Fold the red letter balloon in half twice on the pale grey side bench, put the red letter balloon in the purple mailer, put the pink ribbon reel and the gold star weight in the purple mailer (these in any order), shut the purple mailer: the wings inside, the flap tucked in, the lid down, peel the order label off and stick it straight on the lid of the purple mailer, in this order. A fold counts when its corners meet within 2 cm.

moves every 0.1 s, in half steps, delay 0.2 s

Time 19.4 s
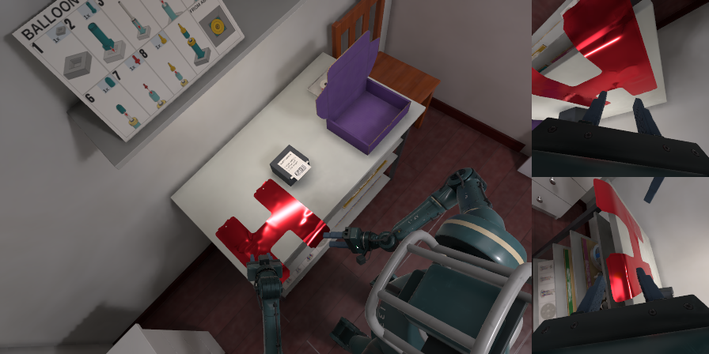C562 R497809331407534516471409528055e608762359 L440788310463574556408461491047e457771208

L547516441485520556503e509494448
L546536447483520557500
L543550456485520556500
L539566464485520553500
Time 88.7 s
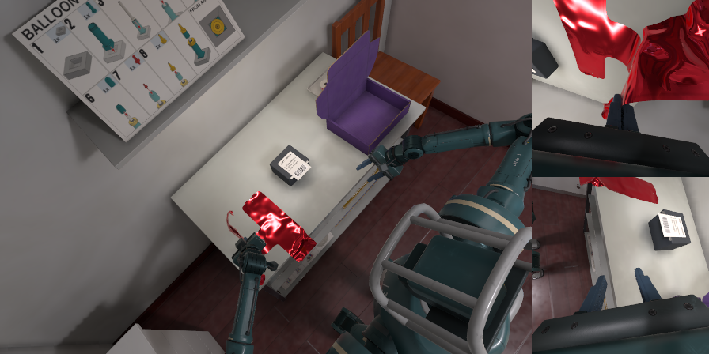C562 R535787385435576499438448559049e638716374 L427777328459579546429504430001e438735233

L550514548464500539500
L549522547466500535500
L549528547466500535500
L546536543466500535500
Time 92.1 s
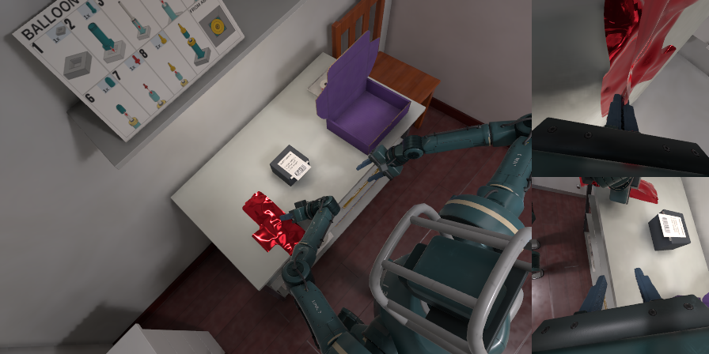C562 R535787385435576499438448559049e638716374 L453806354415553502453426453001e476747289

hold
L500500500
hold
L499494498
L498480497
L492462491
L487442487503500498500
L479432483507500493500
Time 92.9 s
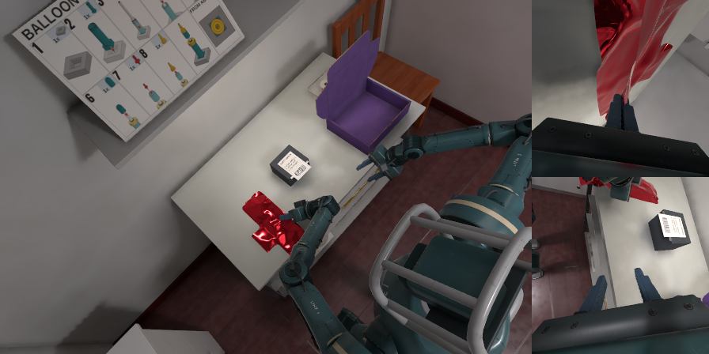C562 R535787385435576499438448559049e638716374 L453802353415553503452426453001e472746288

L474428476511498488500e432460464
L468432471517498482500e425460449
L464442464525500473500e419470427
L456452457531500467500e417476406
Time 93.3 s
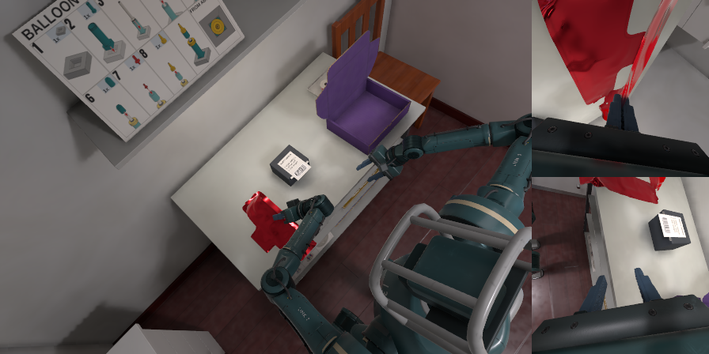C562 R535787385435576499438448559049e638717374 L448788349420560507446435447001e458738280

L453462455534498465500
L449470453536498464500
L446478449535500462500
L447486447536500461500
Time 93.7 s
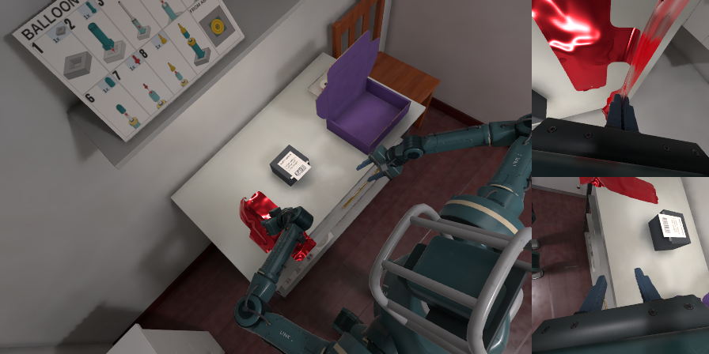C562 R535787385435576499438448559049e639717374 L438779339437574524434465434001e443734258

L448496448540500459500
L448506451541500458500e489500363
L448512451541500458500e501496369
L450518452543500456500e510492380
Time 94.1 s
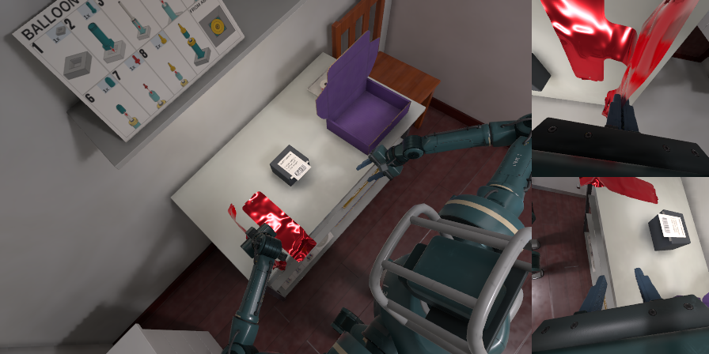C562 R534787385435576499438448559049e639717374 L427778328459579546429505429001e437735229

L454526454543500456500e517494397
L455530458541500458500e520498419
L461532464537500463500e521512445
L464534469532500466500e525532462
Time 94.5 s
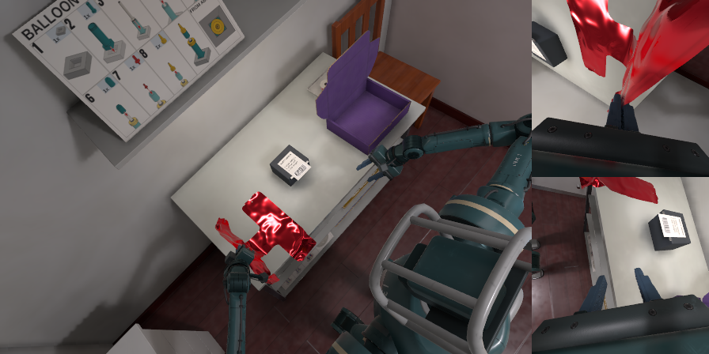C562 R535787385435576499438448559049e639716374 L417783318483570569437547437001e441734207

L469540472531498467500e529556478
L472544476532498466500e538576489
L473548477534500468500e541586504
L475552478534500468500
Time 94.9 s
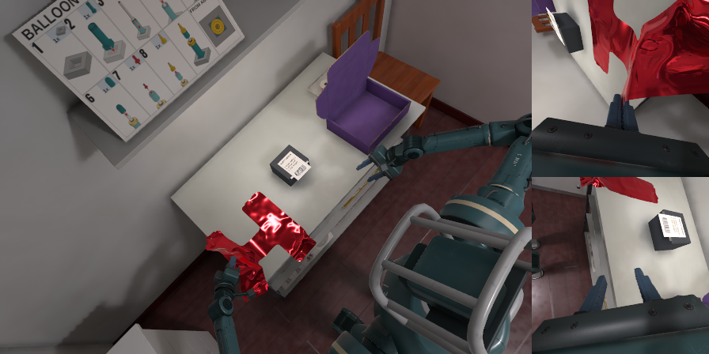C562 R535787385435576499438448559049e638716374 L410791311498554584453574452001e447744201

L480552482531500471500
L485550486525500476500
L489552491520500479500
L490550492518500480500
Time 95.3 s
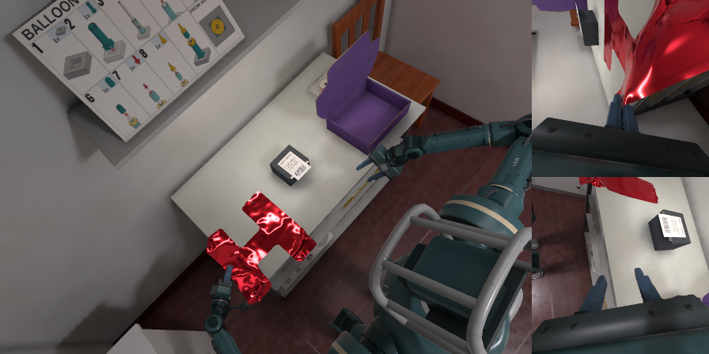C562 R535787385435576499438448559049e639717374 L406802307508533594470591470001e454760207

L494540494516500484512
L496522498
L500510500502498499519
hold
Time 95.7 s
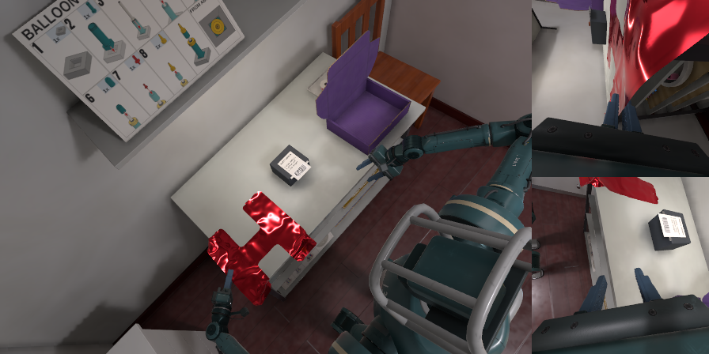C562 R534787385435576499438448559049e639717374 L405811305511521597481596481013e457766217

L500502500500500500518
L498504501
L498504494498500501508
L497500481
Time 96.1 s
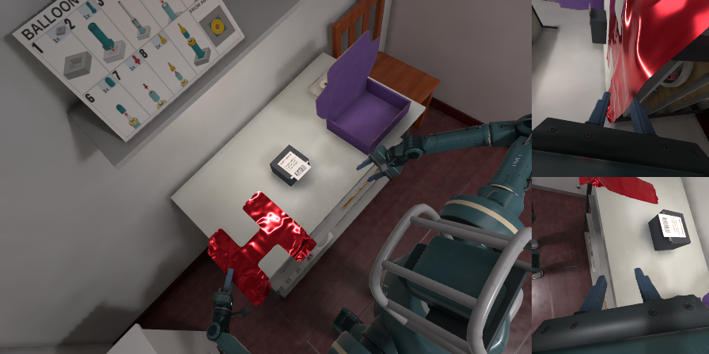C562 R535787385435576499438448559049e639717374 L405811306510521597481596481040e457767218

L491498462498500501506
L489496447498500501500
L485486445494504509495
L480466463485510525500
